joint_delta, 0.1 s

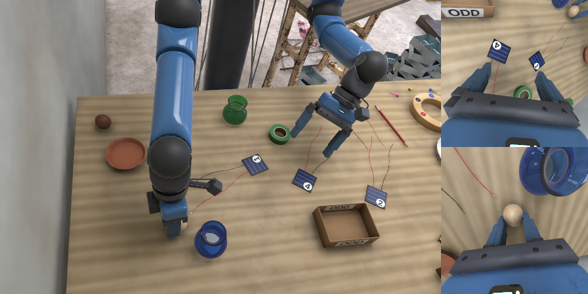R joints 6 42 40 2 -74 75, 686 -268 24, 14 2 -99, 98 15 14, 36. L joints -3 2 106 26 -84 165, 519 97 88, 35 -45 -82, -40 -86 31, 94. Torso joints 708. Base. Camera 976 -290 719, -57 19 -80, 13 98 13

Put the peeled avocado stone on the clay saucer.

R500496516500488500495 L500500500500500500500 B500500500
